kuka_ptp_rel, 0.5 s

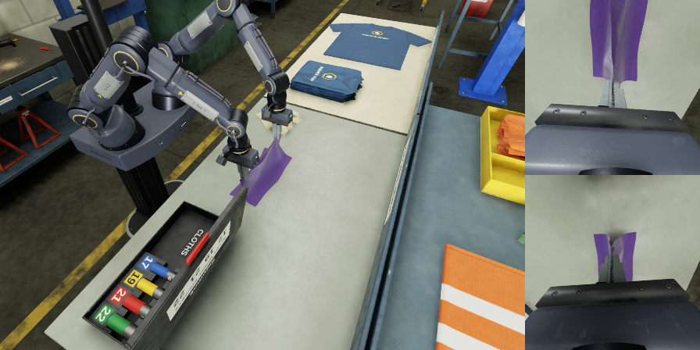R joints -21 55 -12 83 -12 45 114, 549 -78 117, 5 3 -100, -100 4 -5, 2. L joints 1 50 6 84 -31 49 -69, 558 171 116, 5 -4 -100, -100 4 -5, 2. Torso joints 576. Base. Camera 926 -667 855, -32 61 -73, 89 45 -1

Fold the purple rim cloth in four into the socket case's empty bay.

R: PTP_REL {A1 0.41, A2 5.16, A3 -0.61, A4 -20.97, A5 -0.43, A6 12.96, A7 -3.92}
R: GRIP(1.2)
L: PTP_REL {A1 -3.19, A2 4.19, A3 0.03, A4 -18.18, A5 0.32, A6 10.72, A7 -1.64}
L: GRIP(0.0)
